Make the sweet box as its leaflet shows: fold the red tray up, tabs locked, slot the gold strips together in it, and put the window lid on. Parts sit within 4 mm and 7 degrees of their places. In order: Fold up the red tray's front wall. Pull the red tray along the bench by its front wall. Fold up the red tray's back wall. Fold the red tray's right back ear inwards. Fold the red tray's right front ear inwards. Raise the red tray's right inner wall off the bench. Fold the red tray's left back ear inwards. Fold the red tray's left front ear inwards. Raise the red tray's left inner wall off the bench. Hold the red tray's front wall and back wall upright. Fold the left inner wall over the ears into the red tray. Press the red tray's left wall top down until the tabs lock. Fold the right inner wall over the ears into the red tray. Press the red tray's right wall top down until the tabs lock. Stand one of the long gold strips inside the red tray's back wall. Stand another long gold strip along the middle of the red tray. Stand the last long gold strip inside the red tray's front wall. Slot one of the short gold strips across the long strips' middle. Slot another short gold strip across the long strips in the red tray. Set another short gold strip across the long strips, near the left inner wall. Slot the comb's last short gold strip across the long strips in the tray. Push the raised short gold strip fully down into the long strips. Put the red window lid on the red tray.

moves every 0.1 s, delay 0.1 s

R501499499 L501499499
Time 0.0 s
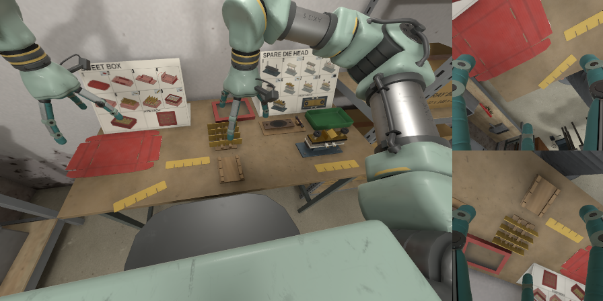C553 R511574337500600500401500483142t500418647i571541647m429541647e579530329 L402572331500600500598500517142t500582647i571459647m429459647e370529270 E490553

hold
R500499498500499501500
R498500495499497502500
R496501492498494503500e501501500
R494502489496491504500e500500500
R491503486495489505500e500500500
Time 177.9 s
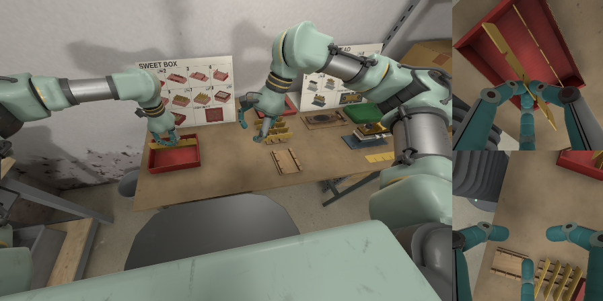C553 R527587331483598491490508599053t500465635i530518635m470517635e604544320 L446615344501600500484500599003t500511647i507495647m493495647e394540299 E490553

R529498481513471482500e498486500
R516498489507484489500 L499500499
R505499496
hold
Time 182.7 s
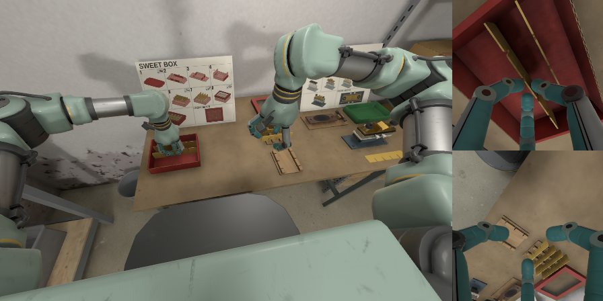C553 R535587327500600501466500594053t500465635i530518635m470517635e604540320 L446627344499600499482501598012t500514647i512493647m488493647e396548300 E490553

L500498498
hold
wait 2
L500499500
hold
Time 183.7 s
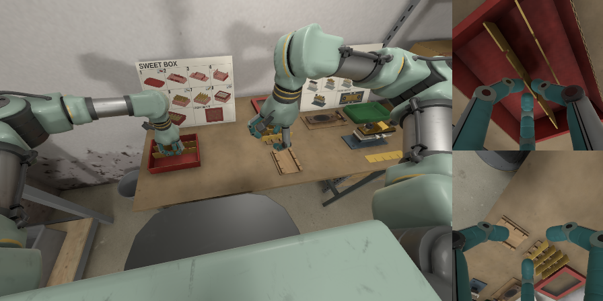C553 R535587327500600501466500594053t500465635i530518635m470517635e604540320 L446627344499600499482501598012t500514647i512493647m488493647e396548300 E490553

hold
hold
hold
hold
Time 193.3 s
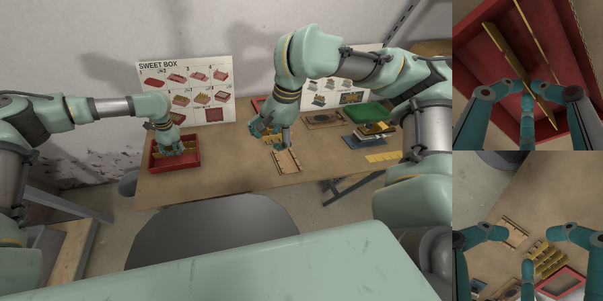C553 R535587327500600501466500594053t500465635i530518635m470517635e604540320 L446628344497600499483500599012t500514646i512493647m488493647e396548301 E490553

hold
hold
L499498498
hold
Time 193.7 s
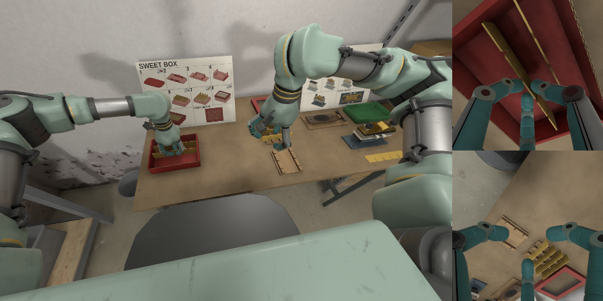C553 R535587327500600501466500594053t500465635i530518635m470517635e604540320 L446628344497600499483500599012t500514646i512493647m488493647e396548301 E490553

hold
L500499498
hold
hold
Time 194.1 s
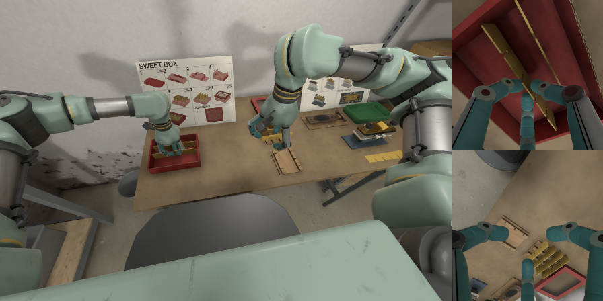C553 R535587327500600501466500594053t500465635i530518635m470517635e604540320 L446627344497600499483500599012t500514646i512493647m488493647e396548301 E490553

hold
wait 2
L500498500
L499498501
hold
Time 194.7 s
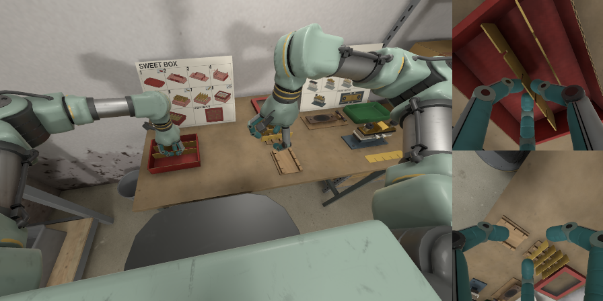C553 R535587327500600501466500594053t500465635i530518635m470517635e604540320 L446627344497600499483500599012t500514646i512493647m488493647e396548301 E490553

hold
hold
L500499499
hold
L500499498
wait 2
L500499498
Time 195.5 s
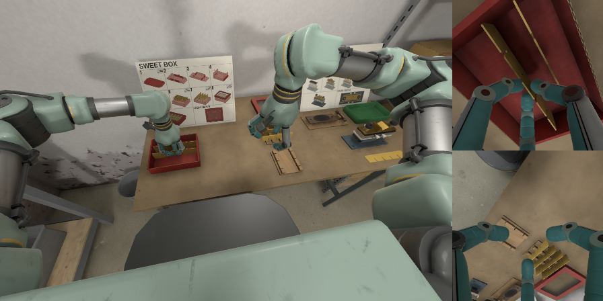C553 R535587327500600501466500594053t500465635i530518635m470517635e604540320 L446627344497600499483500599012t500514646i512493647m488493647e396548301 E490553

hold
hold
hold
hold
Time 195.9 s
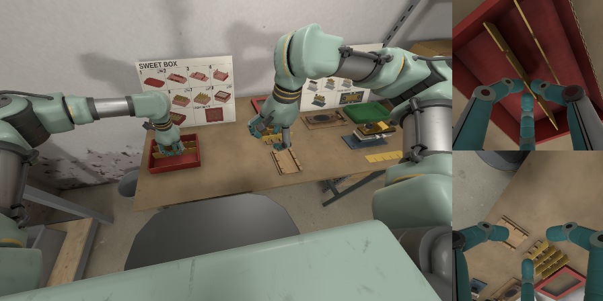C553 R535587327500600501466500594053t500465635i530518635m470517635e604540320 L446628344497600499483500599012t500514646i512493647m488493647e396548301 E490553

L500499498
hold
L500498497
hold
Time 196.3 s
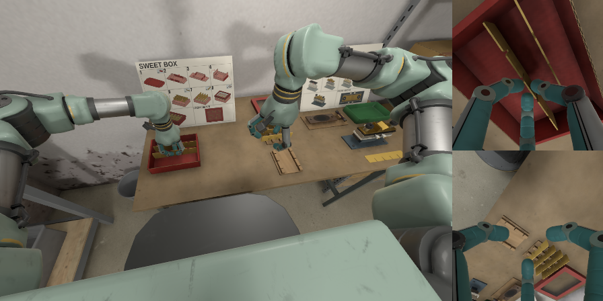C553 R535587327500600501466500594053t500465635i530518635m470517635e604540320 L446628344497600499483500599012t500514646i512493647m488493647e396548301 E490553

hold
hold
hold
L500499500
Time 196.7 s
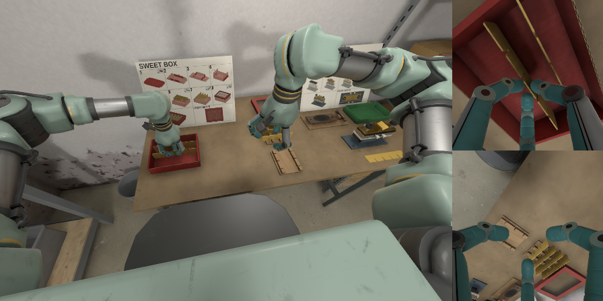C553 R535587327500600501466500594053t500465635i530518635m470517635e604540320 L446627344497600499483500599012t500514646i512493647m488493647e396547301 E490553

hold
hold
hold
L499499499
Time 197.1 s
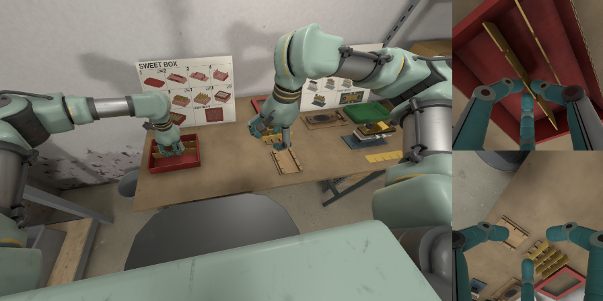C553 R535587327500600501466500594053t500465635i530518635m470517635e604540320 L446627344497600499483500599012t500514646i512493647m488493647e396548301 E490553

hold
hold
hold
hold
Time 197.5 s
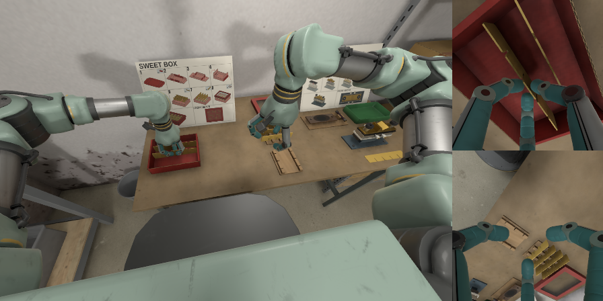C553 R535587327500600501466500594053t500465635i530518635m470517635e604540320 L446628344497600499483500599012t500514646i512493647m488493647e396548301 E490553

Lt500503500i503499500m497499500
hold
Li502499500
hold
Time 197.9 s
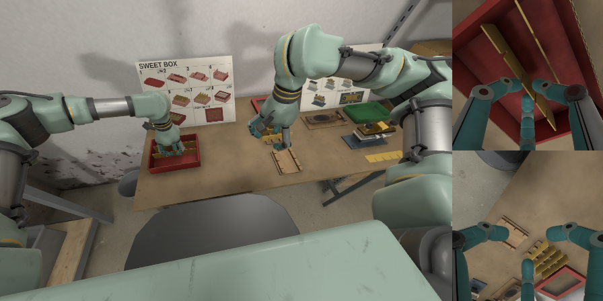C553 R535587327500600501466500594053t500465635i530518635m470517635e604540320 L446628344497600499483500599017t500516646i514492647m486492647e396548301 E490553

hold
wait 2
Lt500498499i496502498m504502498
Lt500490495i486508492m514508492
L500499498t500497499i495503498m505503498
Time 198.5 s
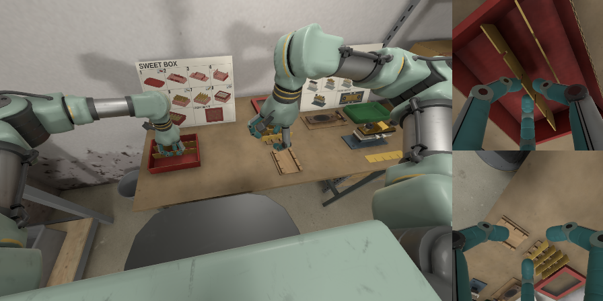C553 R535587327500600501466500594053t500465635i530518635m470517635e604540320 L446628344497600499483500599013t500515646i512493646m488493646e396548301 E490553

Lt500490495i487508492m513507492
Lt500483490i480511485m520511485
Li480512484m520512484
Lt500485492i482510487m518510487
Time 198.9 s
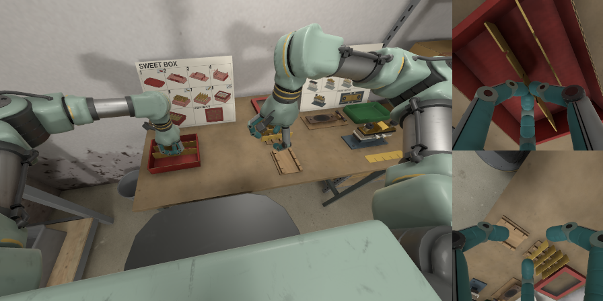C553 R535587327500600501466500594053t500465635i530518635m470517635e604540320 L446628344497600499483500599000t500510643i506497642m495497642e396548301 E490553

Lt500487493i484509489m516509489
Lt500489494i486508490m514508490
Lt500490495i487507492m512507492
L500498499t500492496i489506493m510506493
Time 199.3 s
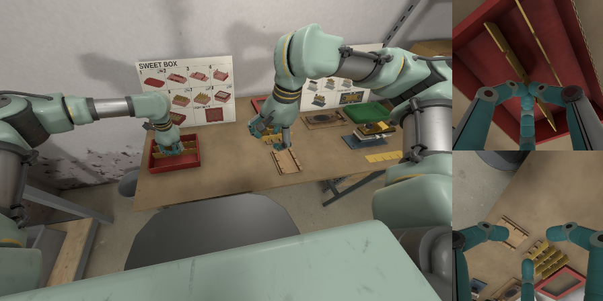C553 R535587327500600501466500594053t500465635i530518635m470517635e604540320 L446628344497600499483500599000t500509644i506497643m495497643e396548301 E490553

Lt500493496i491505494m509505494
Lt500494497i493504495m507504496
Lt500496498i494503497m505503497
Li495503498m504503498
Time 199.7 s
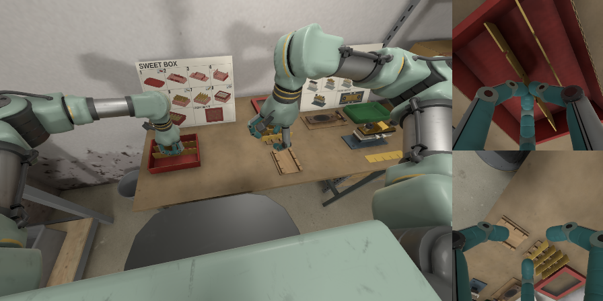C553 R535587327500600501466500594053t500465635i530518635m470517635e604540320 L446627344497600499483500599000t500510644i506496643m494496643e396548301 E490553

L500499498
L500500498t500497499i496503498m504503498
L500501498i497502499m503502499
Lt500499500i499501500m501501500
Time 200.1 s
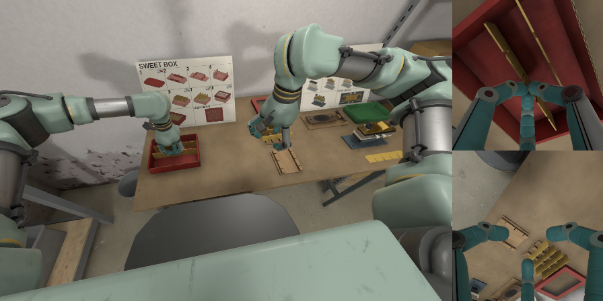C553 R535587327500600501466500594053t500465635i530518635m470517635e604540320 L446627344497600500483500599001t500511645i506496644m494496644e396548301 E490553

L500501498i501500500m499500500
Lt500500501i501499501m498499501
Lt500501501i502499501
Li502499501m498499501
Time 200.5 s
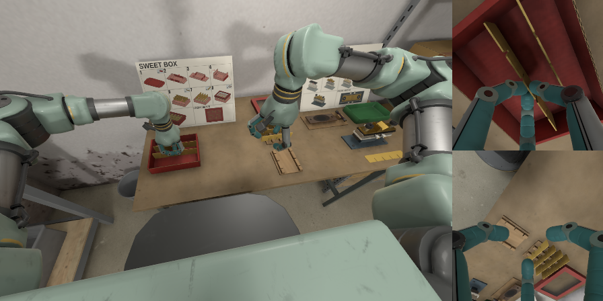C553 R535587327500600501466500594053t500465635i530518635m470517635e604540320 L446628344497600500483500599004t500512646i507495645m492495644e396548301 E490553

Lm499500501
hold
Lm499500501
hold
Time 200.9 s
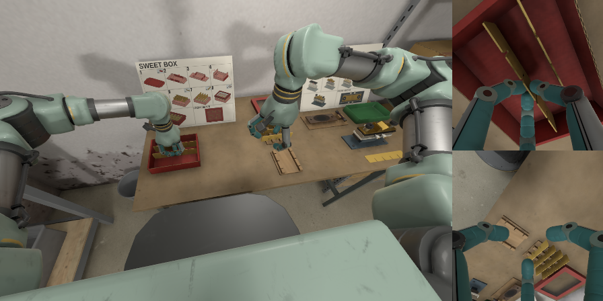C553 R535587327500600501466500594053t500465635i530518635m470517635e604540320 L446628343497600499483500599006t500512646i509495645m491495646e396548301 E490553

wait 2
Lt500498500i499501501m502501500
L499497499t500496500i498501501m503502500
Li497502501m503502501
Lt500501500i501500500m504502500
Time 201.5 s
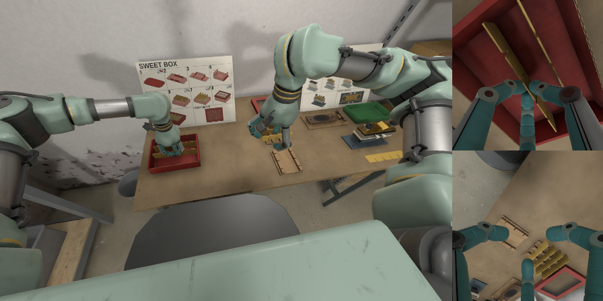C553 R535587327500600501466500594053t500465635i530518635m470517635e604540320 L446628343497600499483500599004t500511647i508495647m492495647e396548301 E490553

Lt500499499i499501499m501501499
hold
Lm499500499
hold
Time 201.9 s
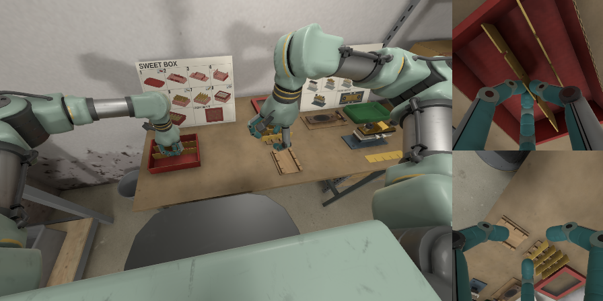C553 R535587327500600501466500594053t500465635i530518635m470517635e604540320 L446628343497600499483500599004t500511647i508495646m492495646e396548301 E490553

hold
hold
Lm500501500
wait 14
L500498499500501501500
L500498500500501502500
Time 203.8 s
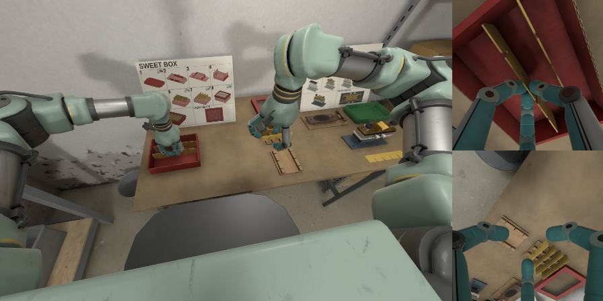C553 R535587327500600501466500594053t500465635i530518635m470517635e604540320 L446628343497600499483500599004t500511646i508495646m492495646e396548301 E490553

L500497501499501503500
L500498501
hold
hold
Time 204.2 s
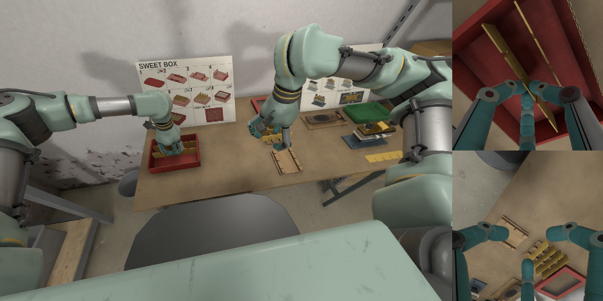C553 R535587327500600501466500594053t500465635i530518635m470517635e604540320 L446627344494600498484501599004t500511646i508495646m492495646e398547302 E490553

L500499499
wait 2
Lt500499500i500501500
Lt500501500i499500500m501500500
Lt500502500i501499500m499499500
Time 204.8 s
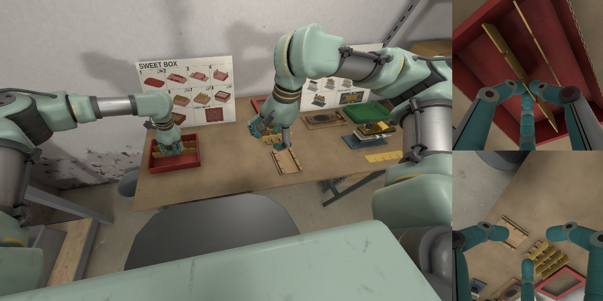C553 R535587327500600501466500594053t500465635i530518635m470517635e604540320 L446627344494600498484501599004t500511647i508495647m492495647e398547302 E490553

Lt500503500i503498500m497498500
hold
Lt500501500i503499500m497499500
hold
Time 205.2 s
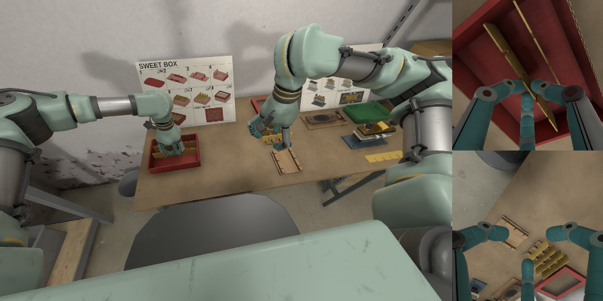C553 R535587327500600501466500594053t500465635i530518635m470517635e604540320 L446627344494600498484501599010t500514647i511493647m489493646e398547302 E490553

hold
Li501500500
hold
hold
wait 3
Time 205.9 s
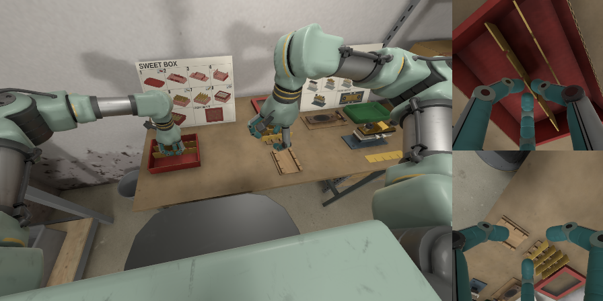C553 R535587327500600501466500594053t500465635i530518635m470517635e604540320 L446627344494600498484501599011t500514647i512493646m489493646e398547302 E490553

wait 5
L500499498
hold
hold
hold
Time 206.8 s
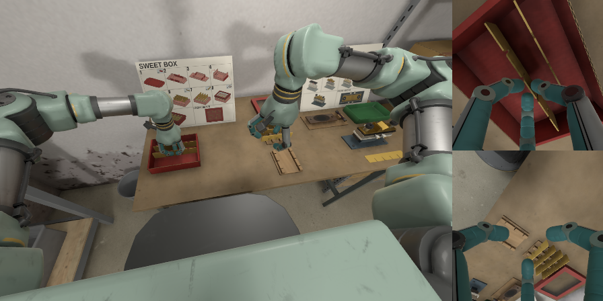C553 R535587327500600501466500594053t500465635i530518635m470517635e604540320 L446627344494600499484501599011t500514647i512493646m489493646e398547302 E490553

L499499500
hold
hold
hold
hold
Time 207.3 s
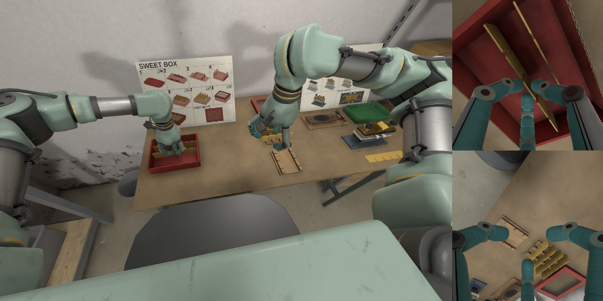C553 R535587327500600501466500594053t500465635i530518635m470517635e604540320 L446628344494600498484501599011t500514647i512493646m489493646e398547302 E490553

Lt500503500i503499500m497498500
hold
hold
Li501499500
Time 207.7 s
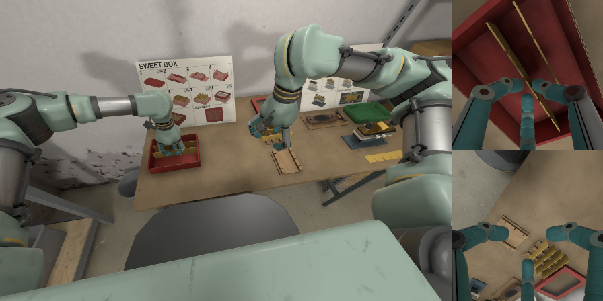C553 R535587327500600501466500594053t500465635i530518635m470517635e604540320 L446628344494600498484501599016t500517647i514492646m486492646e398547302 E490553

hold
hold
hold
Lt500497499i497502499m503502499
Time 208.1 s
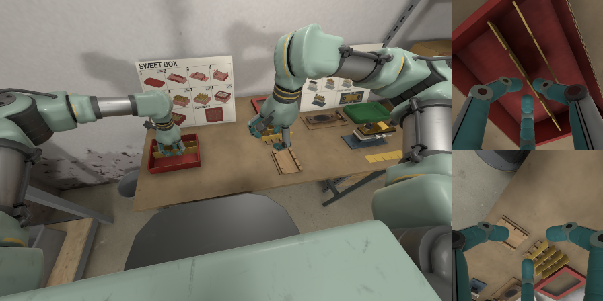C553 R535587327500600501466500594053t500465635i530518635m470517635e604540320 L446628344494600498484501599018t500517647i515492646m486491646e398547302 E490553

Lt500488494i486508492m514509492
Lt500496499i495503498m505503498
Lt500489494i486508491m514508491
Lt500484491i482511487m518511487
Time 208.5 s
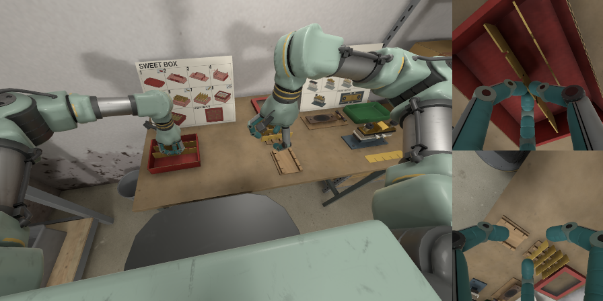C553 R535587327500600501466500594053t500465635i530518635m470517635e604540320 L446628344494600498484501599003t500511645i508495643m493495643e398547302 E490553

Lt500485492i483510488m517510488
Lt500487493i485509490m515509490
Lt500489494i487508491m513508491
Lt500490495i489507493m511507493
